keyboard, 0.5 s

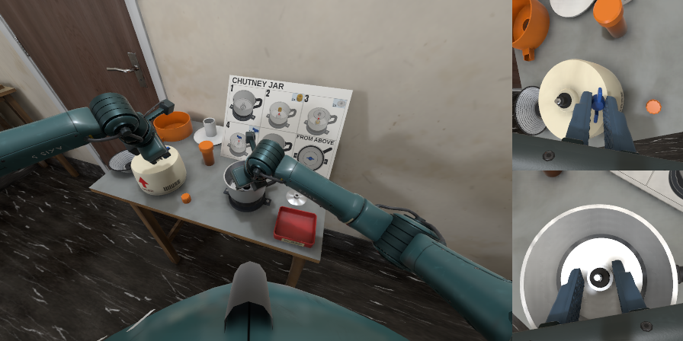R -30 454 419, -25 85 47, 87 -1 48, 34. L -259 360 446, -3 84 55, 58 46 -68, 15. Base. Head -1 44. Camera 530, 0 70 72, 100 0 0

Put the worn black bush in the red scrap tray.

R> f6 L> x15
